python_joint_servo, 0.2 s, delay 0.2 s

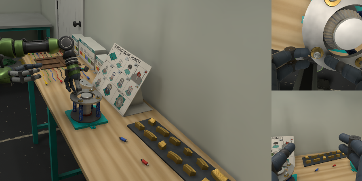R joints -63 -53 126 -116 -44 -160, 331 -176 359, 95 -26 17, -28 -96 9, 86, tips 0 -52 146, 12 51 146, -12 51 147. L joints -16 12 83 37 -79 112, 531 20 131, -1 0 -100, 13 -99 0, 25, tips 0 22 129, 12 -21 131, -12 -20 131. Torso joints 838. Base. Camera 148 -1189 783, 47 77 -44, 87 -48 9
right.servo_j([-1.105, -0.922, 2.196, -2.019, -0.760, -2.799])
right.gripper.move(0.086)
right.move_thumb(0.000, -0.052, 0.146)
right.move_index(0.012, 0.051, 0.146)
right.move_middle(-0.012, 0.051, 0.147)
left.servo_j([-0.285, 0.212, 1.451, 0.642, -1.384, 1.959])
left.gripper.move(0.025)
left.move_thumb(0.000, 0.022, 0.129)
left.move_index(0.012, -0.021, 0.131)
left.move_middle(-0.012, -0.020, 0.131)
torso.move(0.838)
base.move(0.000, 0.000, 0.000)

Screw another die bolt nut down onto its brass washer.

right.servo_j([-1.103, -0.922, 2.195, -2.020, -0.759, -2.799])
right.move_middle(-0.012, 0.051, 0.146)
left.servo_j([-0.285, 0.213, 1.450, 0.642, -1.382, 1.960])
left.gripper.move(0.014)
left.move_thumb(0.000, 0.017, 0.129)
left.move_index(0.012, -0.016, 0.130)
left.move_middle(-0.012, -0.015, 0.131)
